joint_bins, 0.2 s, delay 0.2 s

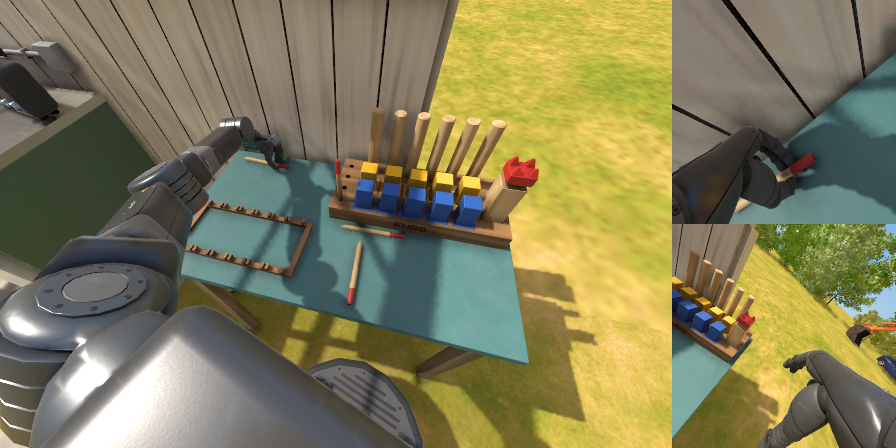R joints 67 87 -39 126 83 -67 26, 418 -331 333, 17 5 -98, 95 25 18, 96, tips 15 -12 123, 23 106 124, 6 106 125, -10 40 67, -21 39 60. L joints 56 52 -47 37 76 -42 -13, 582 603 15, 0 0 -100, -98 -21 0, 15, tips 15 -32 124, 24 -62 126, 6 -61 125, -10 -40 66, -22 -39 60. Torso joints 261. Base. Head 31 50. Camera 90 39 601, 50 33 -80, 51 -86 -3

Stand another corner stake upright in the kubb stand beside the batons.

128 128 128 128 128 128 128 255 128 128 128 128 128 128 128 128 128 128 128 128 128 128 128 128 128 128 128 128 128 128 0 128 130 128 128 131 127 128 126 127 128 128 128 128 128 128 128 128 128 128 128 128
